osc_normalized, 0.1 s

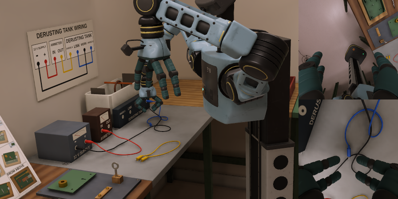R 282 -498 71, 0 1 -100, -100 2 0, 29, tips 19 -22 109, 19 23 109, -19 22 109, -19 -22 109. L 361 359 408, 0 0 -100, 43 -90 0, 112, tips 19 66 131, 19 -66 131, -19 -66 131, -19 66 131. Base. Camera 506 1359 664, -12 -96 -27, -99 14 -7

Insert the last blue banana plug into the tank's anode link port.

[-0.001, -0.025, -0.047, -0.009, -0.009, 0.025, 0.47, 0.000, 0.000, 0.000, 0.000, 0.000, 0.000, 0.000, 0.000, 0.000, 0.000, 0.000, 0.000, 0.002, 0.001, -0.001, 0.000, 0.000, 0.000, -1.00, 0.000, 0.000, 0.000, 0.000, 0.000, 0.000, 0.000, 0.000, 0.000, 0.000, 0.000, 0.000, 0.000, 0.000, 0.000]
